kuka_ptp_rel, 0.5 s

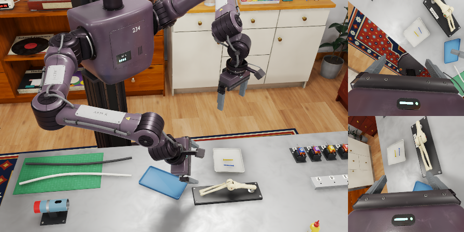R joints 85 40 -88 78 -61 25 95, 586 -93 117, 4 63 -78, 61 -63 -48, 110. L joints 131 21 -127 88 -73 38 150, 535 140 235, 0 0 -100, 0 -100 0, 110. Torso joints 677. Camera 1060 -629 927, -56 52 -65, 68 73 0

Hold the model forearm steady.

R: PTP_REL {A1 11.85, A2 -9.79, A3 -14.53, A4 -4.16, A5 1.91, A6 -4.91, A7 -4.21}
L: PTP_REL {A1 -0.12, A2 0.07, A3 0.01, A4 0.12, A5 0.11, A6 -0.17, A7 0.12}
SET_torso({t1 1.3})
